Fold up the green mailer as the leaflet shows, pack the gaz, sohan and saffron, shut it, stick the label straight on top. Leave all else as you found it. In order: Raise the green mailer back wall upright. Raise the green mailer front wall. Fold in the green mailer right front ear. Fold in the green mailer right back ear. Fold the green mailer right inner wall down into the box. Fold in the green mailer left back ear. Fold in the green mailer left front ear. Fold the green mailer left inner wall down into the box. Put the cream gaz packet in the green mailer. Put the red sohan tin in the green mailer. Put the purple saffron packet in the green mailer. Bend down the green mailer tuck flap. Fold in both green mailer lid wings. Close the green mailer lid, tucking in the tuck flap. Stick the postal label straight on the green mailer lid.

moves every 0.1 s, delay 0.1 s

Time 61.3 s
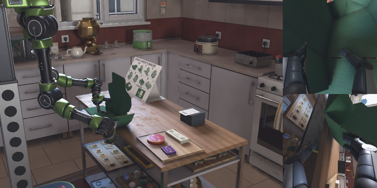C518 R461696682514524596510403523069t500456645i512542646m488543646e381637660 L445695766570543443429549449061t500536645i512455647m488461647e352634769

R489491508494511513500
Ri500503500
hold
hold
hold
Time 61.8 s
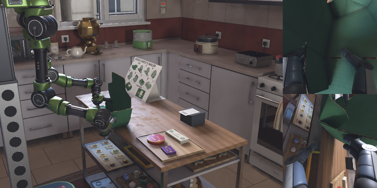C518 R456692685521535592529408528070t500456645i512542646m488543646e373636662 L445695766570543443429549450061t500536645i512455647m488461647e352634769

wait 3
R500501501
Ri500503501
hold
hold
Ri500503500
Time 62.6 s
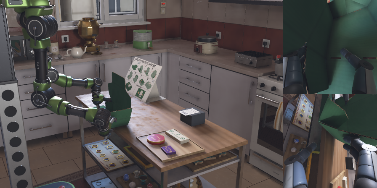C518 R456692685521534592529408528070t500456645i512543647m488543646e372636662 L445695766570543443429549450061t500536645i512455647m488461647e352634769

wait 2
R496498504498505506500
R491493507496510511500
R487490509493514516500
R485488510492516517500i500502499
R484487512492515519500
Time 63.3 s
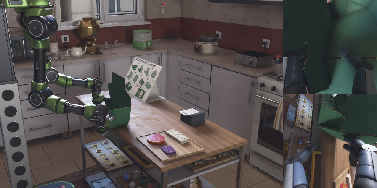C518 R453689687526543586544415529070t500456645i512544647m488543646e366635663 L445695766570543443429549450061t500536645i512455647m488461647e352634769

R482486515492514519500
R480485519492509520500
R479485523493506520500i500501500
R480489528496504518500
R483494531500504514500
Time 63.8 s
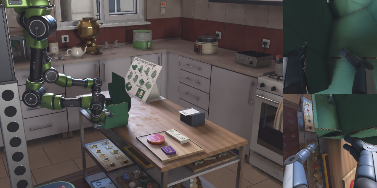C518 R445683694525558578568432529071t500456645i512545646m488543646e361634660 L445695766570543443429549450061t500536645i512455647m488461647e352634769

R493499531502504509500i500500501
R505502528i500499501
R514503524500501502500
R519504521497500501500
R516504519490498500500i500498500
